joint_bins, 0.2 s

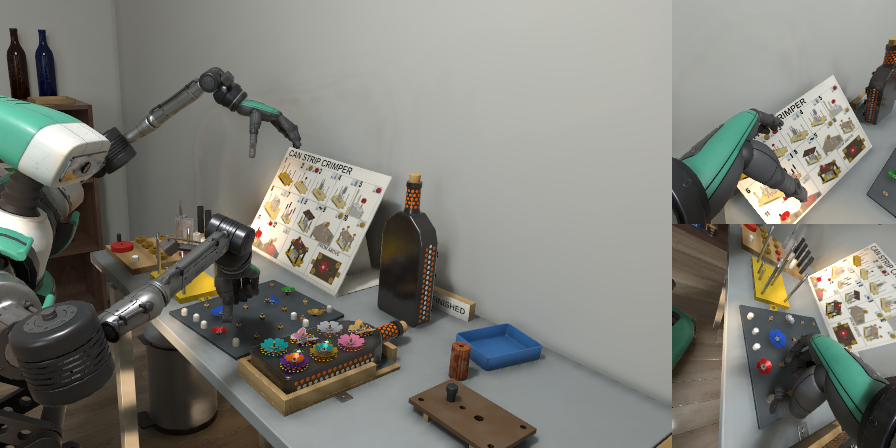R joints 124 67 -89 117 115 -65 -28, 493 -140 55, 1 -1 -100, 24 97 -1, 23, tips 16 21 106, 17 73 108, 7 44 74, -10 40 66, -21 39 59. L joints 141 55 -81 80 92 -74 35, 665 265 297, 20 -31 -93, -98 -4 -19, 96, tips 15 12 123, 21 -106 124, 4 -106 125, -13 -107 122, -28 -104 102. Torso joints 78. Base. Camera 354 -1146 555, 31 90 -30, 95 -31 4

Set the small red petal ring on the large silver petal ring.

122 127 126 138 120 137 134 61 128 128 128 128 128 128 128 128 128 128 128 128 128 128 128 128 128 128 128 128 128 128 255 128 128 128 128 128 128 128 128 128 128 128 128 128 128 128 128 128 128 128
